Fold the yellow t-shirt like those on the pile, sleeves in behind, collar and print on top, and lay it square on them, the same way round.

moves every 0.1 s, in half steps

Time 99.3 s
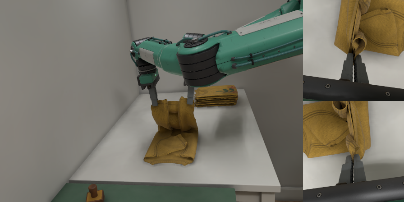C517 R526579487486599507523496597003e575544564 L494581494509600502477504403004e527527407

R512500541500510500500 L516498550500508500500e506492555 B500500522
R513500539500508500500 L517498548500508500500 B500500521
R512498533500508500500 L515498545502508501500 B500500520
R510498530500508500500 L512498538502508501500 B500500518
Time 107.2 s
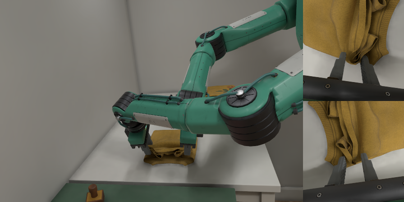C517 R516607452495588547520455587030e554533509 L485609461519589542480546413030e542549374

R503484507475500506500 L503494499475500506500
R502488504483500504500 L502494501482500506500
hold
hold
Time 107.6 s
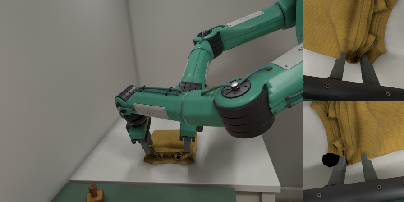C517 R516605453493593536521466592030e553532517 L485609461516594531479534408030e541547376

hold
hold
hold
hold
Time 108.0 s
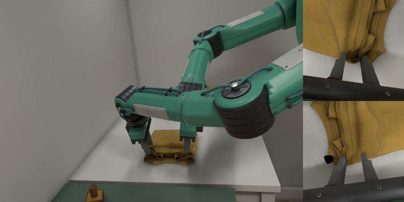C517 R516605453493593536521466592030e553532517 L485609460516594531479534408030e541546376

hold
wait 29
R503504507489500503500 L503500502489500503500
R505508510478500505500 L502504504478500505500
R505510515472500506500 L503506507473500505500
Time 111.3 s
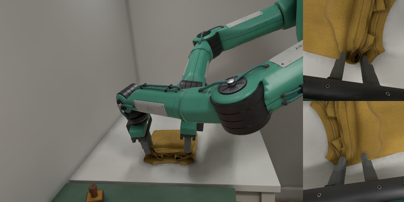C517 R516607454491596527522475595030e554533522 L485610461514597522478525406030e540545379

R504510509472500506500 L504506505473500505500
R502510504475500506500 L503504502475500506500
R504510500478500505500 L503506499477500507500e488482538
R502510501478500505500 L501506498478500505500
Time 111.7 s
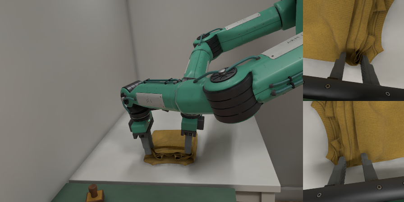C517 R517609455487599510522493597030e556537534 L485611461510599505478507403030e537542386

R500508500478502505500 L501504498478500505500
R500508496481502504500 L502506497481500504500
R501506491483500504500 L500504493483500504500
R499504487489500503500 L500502486489500503500
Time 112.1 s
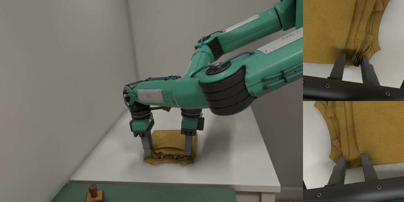C517 R516611454484599498523506597030e558540540 L484613460507599493478495403030e536540391

R497502482494500501500 L499502483494500501500
R496502476 L498502477497500501500
R495500473499500502500 L496500476
R496500476 L496498476
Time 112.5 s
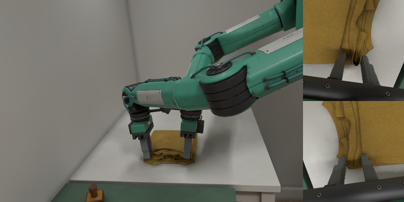C517 R515612448483598495523509597030e558541537 L483613455507599490478492403030e536540389

R497498479 L497498482
R498498480 L498498485
R497498482 L498498485
R498498485 L498498485
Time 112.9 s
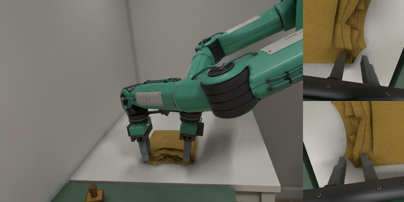C517 R514612444483598495523509597030e557542533 L482613452507599490478492403030e536540386

R497498486 L500498486
R497494489 L499494487502500501500
R499490490503500499504 L499490490503500499504
R501486491508500498500 L500486493506500499500
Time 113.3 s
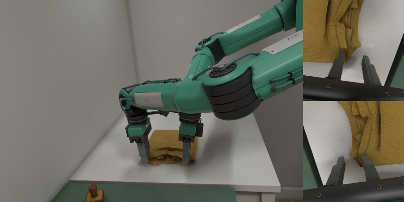C517 R513611442483599497523507597034e557541530 L482612449507599491478493403034e537539384

R501484494508500498500 L501484494508500498500
R502484501508500498500 L503482499508500498500
R501482506508500498505 L504482505508500498505
R504482512508500498500 L504480512508500498500
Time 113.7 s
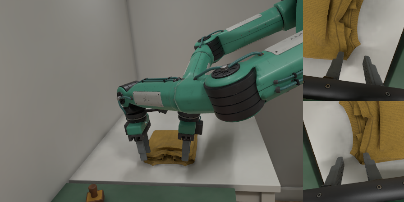C517 R513607442485599503523500597039e555539526 L482609449509600498478500402039e537539380

R507480516508500498503 L505480515508500498503
R508480521510500499500 L508480521510500499500
R507480523510500499500 L508480524510500499500
R506488518 L507486516
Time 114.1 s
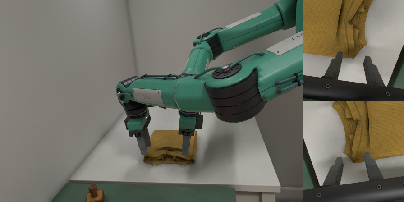C517 R514604446486599510523494597042e554535527 L483605453510599504478506403042e537539380

L505494508503500499500
R503498502501500498500
hold
L502496501
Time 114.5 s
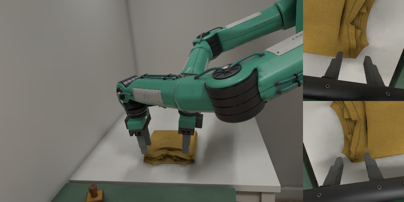C517 R514604446487599510523493597042e554535527 L483605453510599505478507403042e537539380

R502500501 L502498501
R502504504 L502502504501500498500
R504510505501500498497 L504510505503500499497
R503516507504500498500 L504516505504500498500
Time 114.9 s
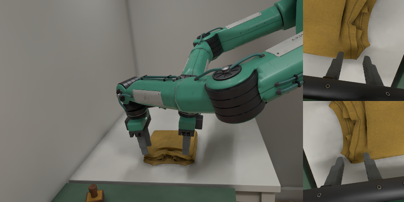C517 R514605447487599511523493597039e554536527 L483606454511599506478508403039e537540380

R504520505505500496500 L505518503504500498500
R506520506505500496500 L507520504504500498500e502510508
R505520508505500496500 L508522505506500499500e501508506
R505520508505500496500 L506520506506500499500
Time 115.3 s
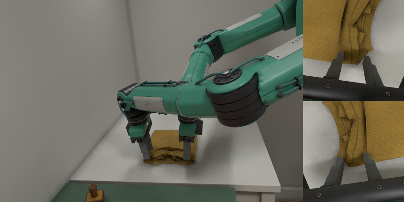C517 R515610448491598515523488597039e555537525 L484612455513599510478513403039e538542380

R504520505503500495497 L506518506506500499497
R504518505503500495500 L506516506504500498500
R503514507504500498500 L504512505504500498500
L503506502
